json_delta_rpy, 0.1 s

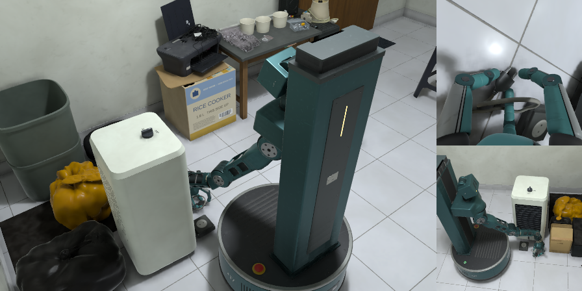R 501 77 23, -24 -38 -89, -97 10 22, 41, tips 0 -29 153, 24 14 153, -25 15 153. Camera -708 746 1525, 65 -42 -64, -57 -82 -4

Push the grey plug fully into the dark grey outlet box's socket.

{"arm": {"grip": 0.20, "thumb": {"thumb_x": 0.0, "thumb_y": 3.4, "thumb_z": -1.3}, "index": {"index_x": -4.3, "index_y": -2.7, "index_z": -2.0}, "middle": {"middle_x": 4.0, "middle_y": -2.6, "middle_z": -1.9}}}
